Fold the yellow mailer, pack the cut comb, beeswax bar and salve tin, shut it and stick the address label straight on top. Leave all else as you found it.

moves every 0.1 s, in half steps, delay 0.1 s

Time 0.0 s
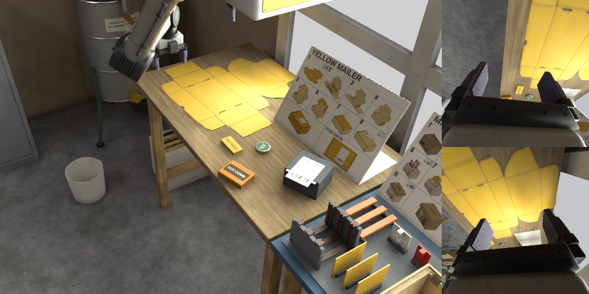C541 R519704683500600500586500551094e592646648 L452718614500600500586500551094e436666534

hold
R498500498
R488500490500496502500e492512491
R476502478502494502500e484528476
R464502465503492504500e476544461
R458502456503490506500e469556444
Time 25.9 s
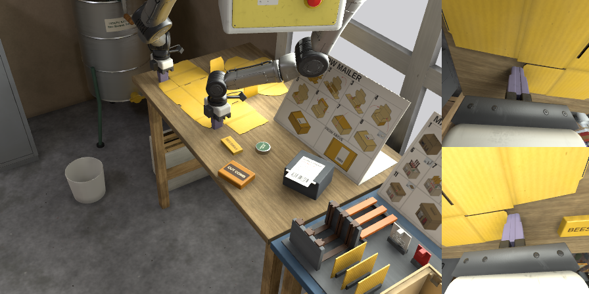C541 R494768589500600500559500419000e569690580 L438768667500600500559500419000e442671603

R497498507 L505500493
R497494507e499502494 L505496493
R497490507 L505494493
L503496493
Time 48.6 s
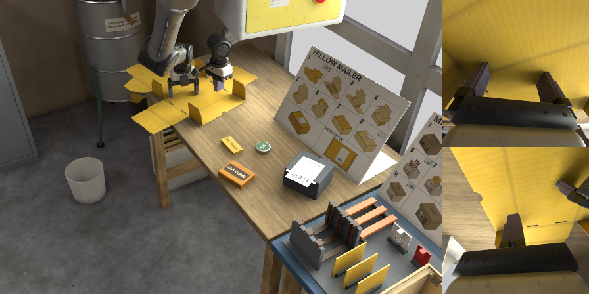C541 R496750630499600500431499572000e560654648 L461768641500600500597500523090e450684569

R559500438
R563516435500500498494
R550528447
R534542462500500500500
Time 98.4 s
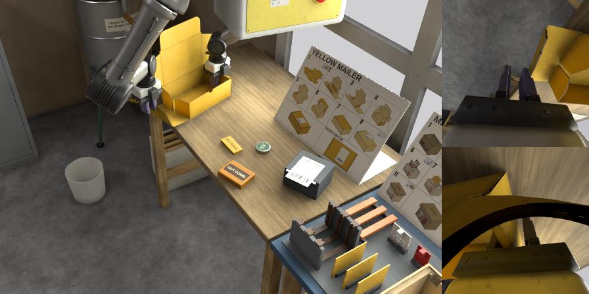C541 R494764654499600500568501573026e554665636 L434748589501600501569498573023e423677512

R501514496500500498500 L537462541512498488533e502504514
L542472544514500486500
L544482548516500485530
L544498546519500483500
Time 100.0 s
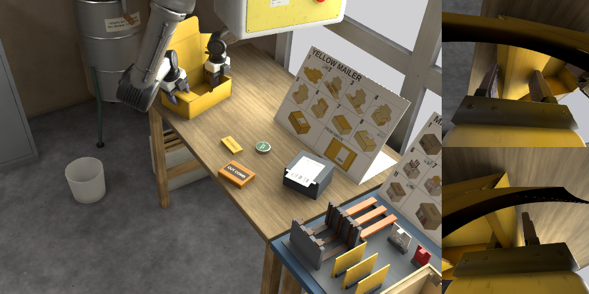C541 R494764654499600500568501573026e554665636 L459754616519596520566472570054e439688528

L497524496482500515494
L495524495482500515500
L497526496484500517492
L497526494484500515500
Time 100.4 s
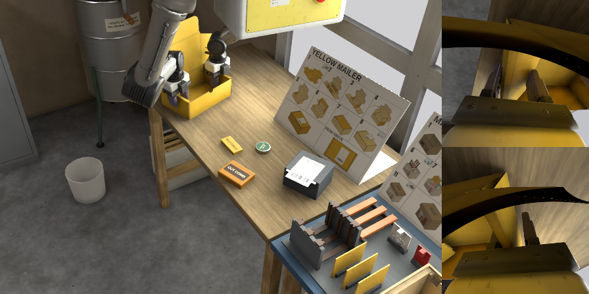C541 R494764654499600500568501573026e554665636 L458760615506600506568492573039e442689535

L500522498488500512493
L497514494493500507495
L499506496496500503500
L495500493495498505490
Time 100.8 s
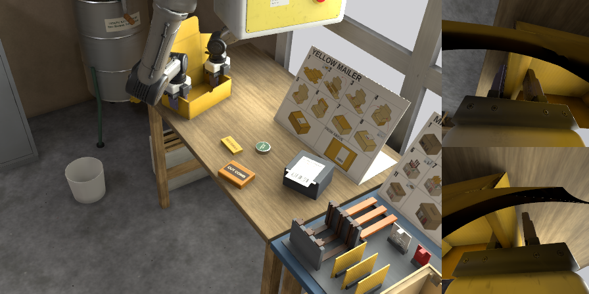C541 R494764654499600500568501573026e554665636 L457762614500600500569500573033e444689538

L490498489489498510500
L488494486484500515500
L486492486481500519500
L483492482479500520506
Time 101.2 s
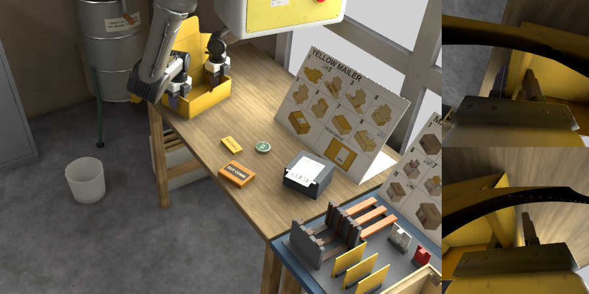C541 R494764654499600500568500573026e554665635 L456761613491599490568513572030e444689541

L480496479477500522500
L485498482481498517500
L490500487487498510500
L492508489
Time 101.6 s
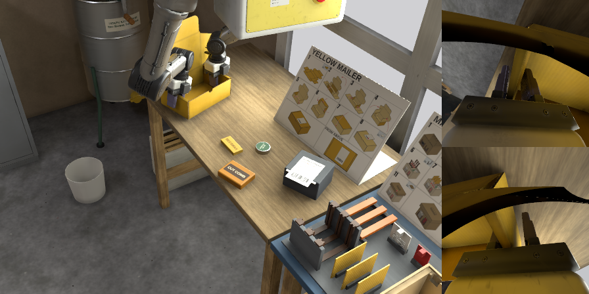C541 R494764654499600500568500573026e553665635 L454760610481596479565528570033e445689544

L497512494
L499508496498500502500
L499504496
hold
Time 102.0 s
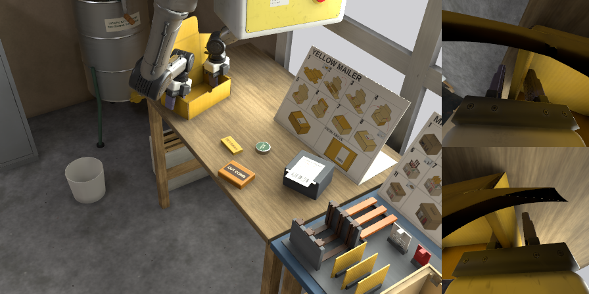C541 R494764654499600500568500573026e553665635 L453761610480596478565529570037e445689545

hold
L499502496500500500495
hold
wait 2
L497502494
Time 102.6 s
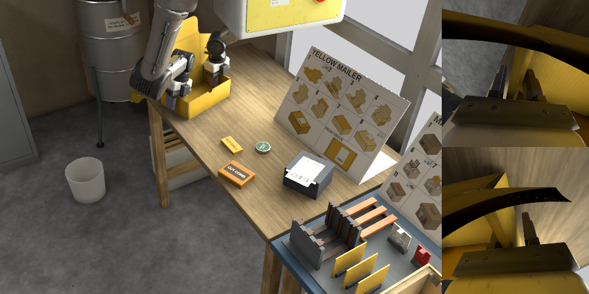C541 R494764654499600500568500573026e553665635 L454761610480596479565529570033e445689545

L497508494
L497516494
L497518494
L497518492
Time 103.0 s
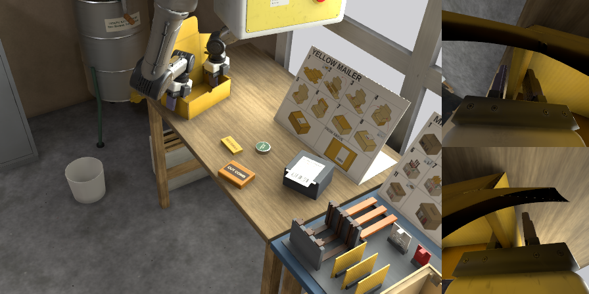C541 R493764654499600500568500573026e553665635 L454763611480596479565529570032e446690546

L497518492
L495522493
L494526491
L494528491
hold
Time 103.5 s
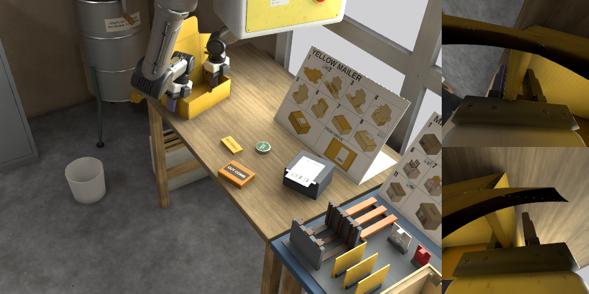C541 R493764654499600500568501573026e553665635 L454764611480596480566528570032e447689546

hold
L497514492
L497502494498498500496
L499494496
L500488498498500502491
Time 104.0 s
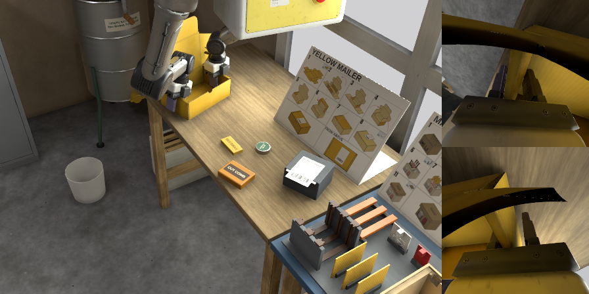C541 R493764654499600500568500573026e554665635 L454763611480596479565529570032e446690546

L500488498
L500494498
hold
L502500500
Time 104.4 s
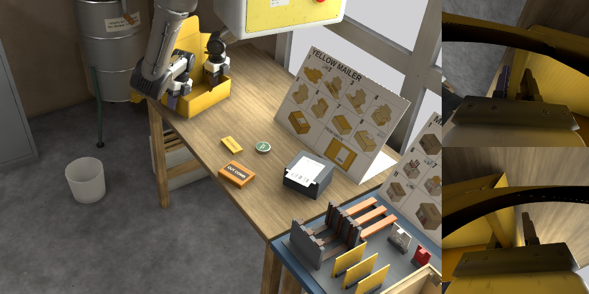C541 R494764654499600500568500573026e554665635 L454762611480596479565529570024e446690545

hold
hold
hold
hold
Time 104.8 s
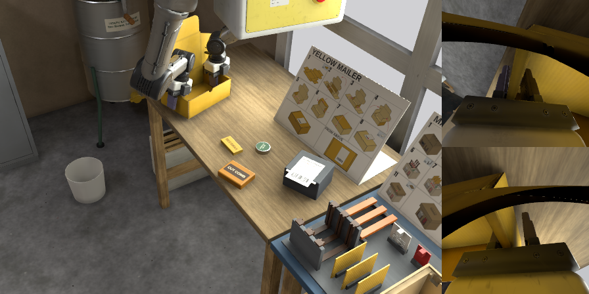C541 R494764654499600500568501573026e554665635 L454761611480596479565529570024e446690545

hold
hold
hold
L500508498500500500503
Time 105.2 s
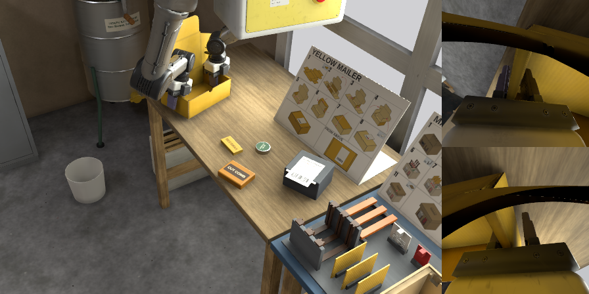C541 R494764654499600500568501573026e554665635 L454761611480596479565529570024e446690545

L499514496500500500506
L497516494
L497516494
L497518492e497498507
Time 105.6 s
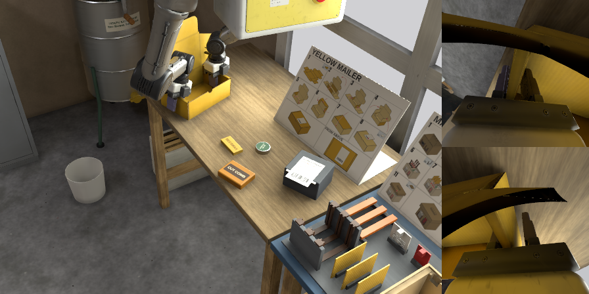C541 R493764654499600500568501573026e553665635 L454764611481596480566528570025e446690545

L494522491
L494524491
L494526489
hold
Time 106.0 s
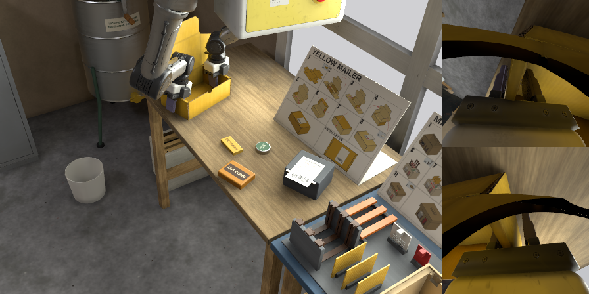C541 R493764654499600500568500573026e553665635 L454764610481596480566528570030e446689546

hold
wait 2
R507506495 L494510491496498503503
R507496495e504492512 L497494492498498500500
R506482497 L499482496507500493500
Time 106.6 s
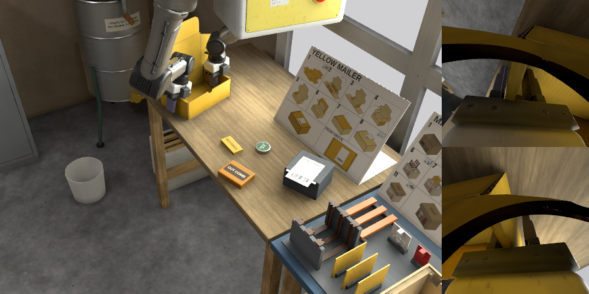C541 R494764654499600500568500573026e554664636 L453764610480596479565529570030e445689545

R500466498 L502468500516500485500
R500450500 L503452506519500483500
R500438502 L508442509519500481495
R502432502 L505434507518500483500
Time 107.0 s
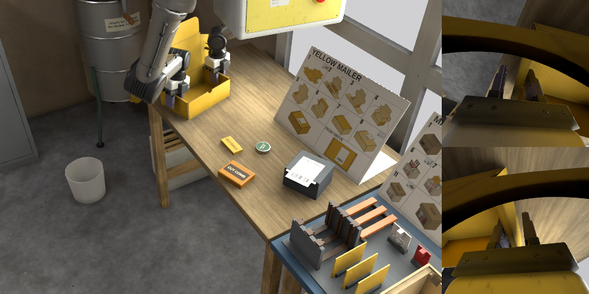C541 R494757653500600500568500573026e558660642 L454757610489599488567516572033e442689539

R500434500e522460537 L503434504516500485500
R500460498 L500458500509500491500
R500488500
hold
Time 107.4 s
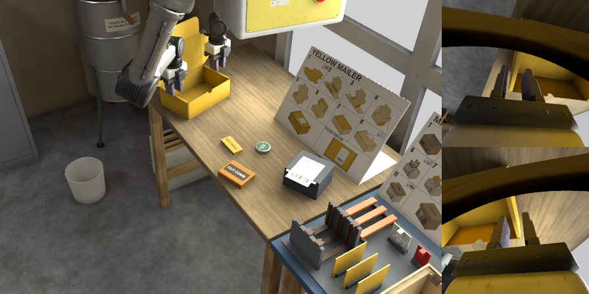C541 R494744653500600500568500573026e563653649 L454744611500600500568500573028e437687532

L502502500500500500500
hold
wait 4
R498500500 L500502502
hold
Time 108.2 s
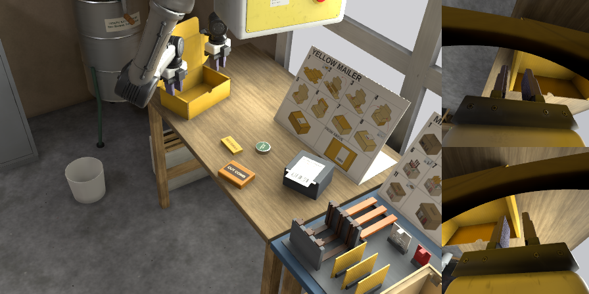C541 R494744653500600500568500573026e563653649 L455744611500600499568501573028e437687533

hold
hold
B499500500
B491498500
R500502498 B478496500
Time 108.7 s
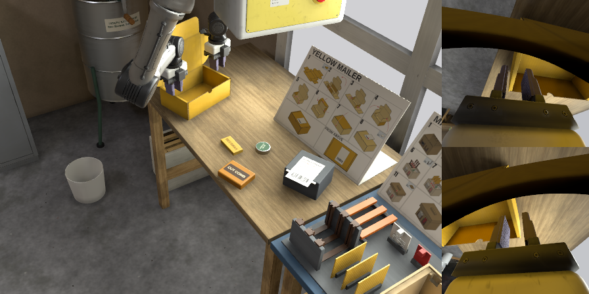C541 R494744653500600500568500573026e563653648 L455744611500600500568500573028e438687532

B468495500
B469495500
B482496500
hold
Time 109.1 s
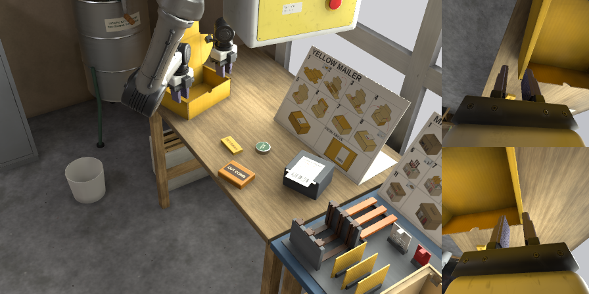C541 R501745641500600500568500573026e568653639 L462745599500600499568501573028e443687523

hold
hold
hold
hold
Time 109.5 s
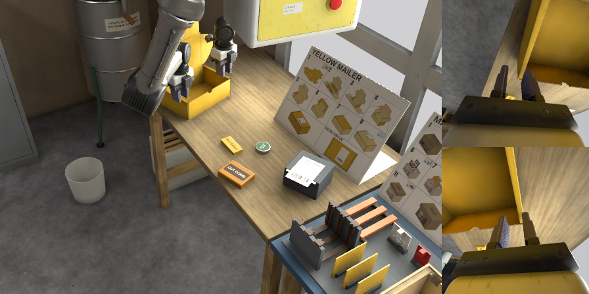C541 R501744642500600500568500573026e569653638 L461745600500600499568501573028e444687522

hold
L500500500
hold
hold
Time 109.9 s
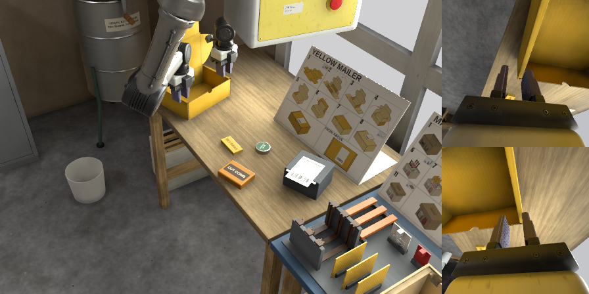C541 R501744642500600500568500573026e569653638 L462745600500600499568501573028e444687522

R502486514500478502503 L523490464500500500508
R504470526501456504500 L545480428500500500518
R507464529499450504500 L560488405
R507466529499450504504 L563496401500500500528
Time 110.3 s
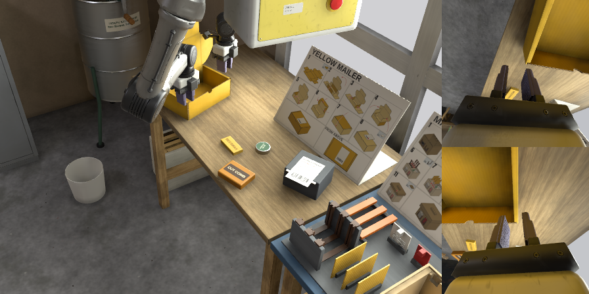C541 R502739647498600499547502588029e571649641 L470742588500600500568500573031e446687510

R505466532501448506500 L564500396
R507468531501448506500e513468520 L564502396500498500525
R505466530499448504500 L565502398
R505464530499450504500 L565500398500500500517e516480424
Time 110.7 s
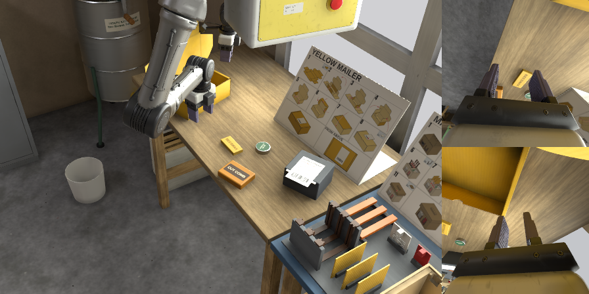C541 R503731653494600498509503600030e574642645 L484742565500600500567500574065e451684492

R507466529499450506503 L565500398
R507466529501448506500 L565500398500500500510
R507466531501448504500 L565500398
R505466530501450504500 L563502399500500500509
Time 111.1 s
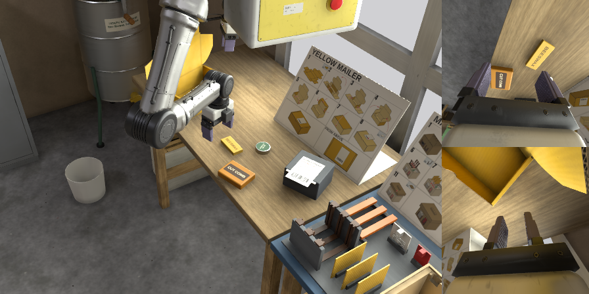C541 R504725659492600495475502597033e577639648 L497742546500600500568500574084e454680479

R505466530499450504500 L561508403e525468441
R507466529499448504500 L557520414e521474454
R507466531501448506500 L536546444
R506468527501452506500e506478509 L516566473
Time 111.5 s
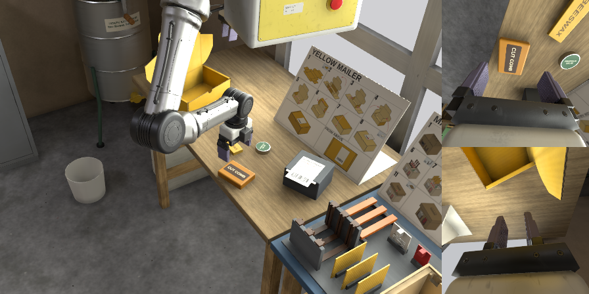C541 R505717666491599491440501580033e579634650 L509745526500600500568500574093e460674466

R503480518500470502500 L505546493
L500516500
hold
hold
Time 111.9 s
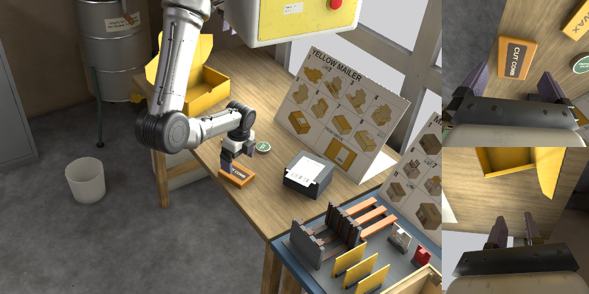C541 R506714669491599490427500568033e579631651 L510753524499600500568500574093e462675467

hold
hold
R500500500
L498498502
hold
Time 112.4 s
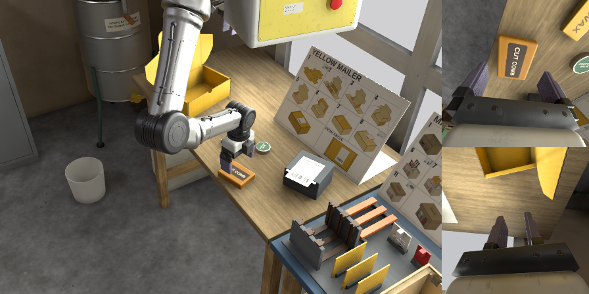C541 R506714669491599490427500568033e579631651 L510753524500600500568500574093e462675467

hold
hold
L500522498
L500542498
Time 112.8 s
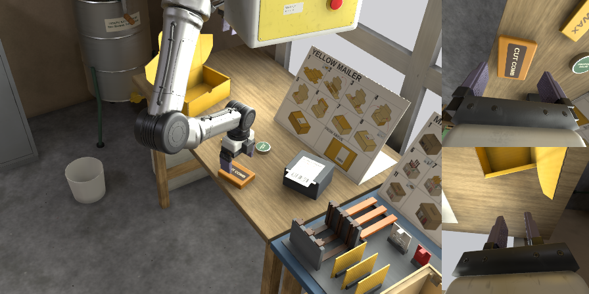C541 R506714669491599490427500568033e579631651 L510755524500600500568500574093e463675467

L500546498
L500542498500498498500
L500538500
L500534500500500500460
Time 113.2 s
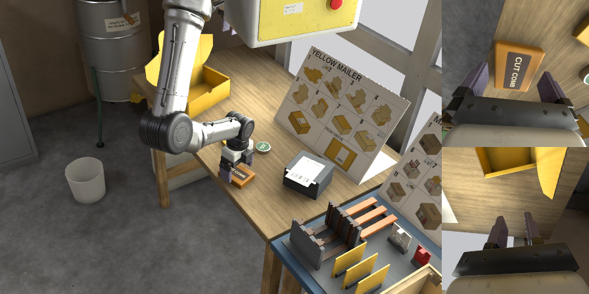C541 R506714669491599490427500568033e579631651 L510764524500600500567500574093e465677470

L500524500500500500460
L500512500500500500460
hold
L500500500500500500460
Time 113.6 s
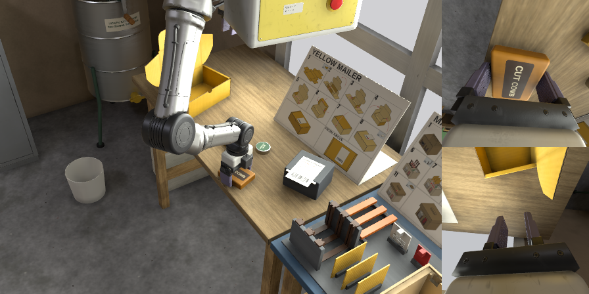C541 R506714669491599490427500568033e579631651 L510768524500600500567500574077e466678471

L500500500500500500460
L500500500500500500490
L500500500500500500490
L500500500500500500490
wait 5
L500454500e484488488
L500408500e474476474
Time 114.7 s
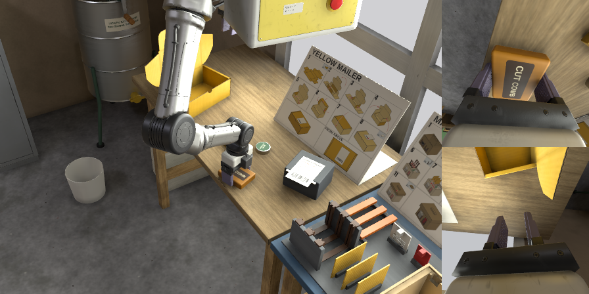C541 R506714669491599490427500568033e579631651 L510767524500600500567500574075e464677470

L498390502500502500500e475474472
L493398517500508500500
L478428554500524500500
L460462592500540500500
